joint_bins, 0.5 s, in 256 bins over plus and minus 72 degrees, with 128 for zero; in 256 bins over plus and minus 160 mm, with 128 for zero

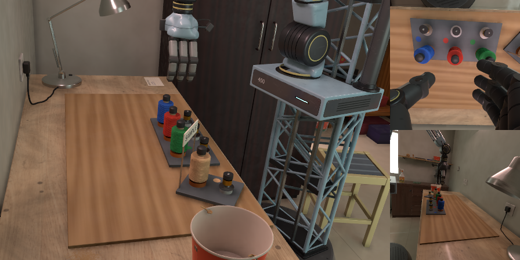R joints 0 9 -8 127 2 45 -83, 530 -63 260, 0 0 -100, 29 96 0, 69, tips 0 -47 176, 30 45 178, 0 45 178, -30 45 178. Torso joints 526. Camera 1171 1009 623, -52 -75 -41, -85 52 11

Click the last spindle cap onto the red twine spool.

done
